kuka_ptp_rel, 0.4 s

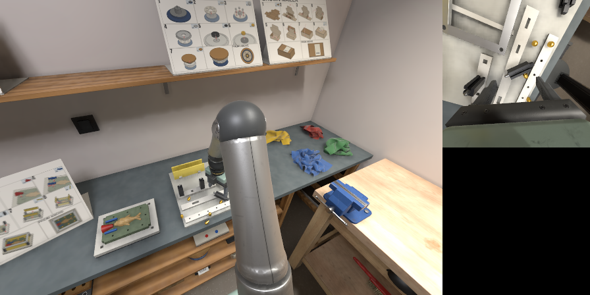R joints 11 32 -1 110 1 38 52, 514 -97 947, 0 0 -100, -90 -44 0, 85. Torso joints 578. Base. Camera 12 114 1604, 73 -33 -60, -41 -91 0

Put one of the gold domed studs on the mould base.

PTP_REL {A1 3.63, A2 1.22, A3 1.16, A4 -1.22, A5 -0.29, A6 -0.09, A7 -5.92}
GRIP(87.5)
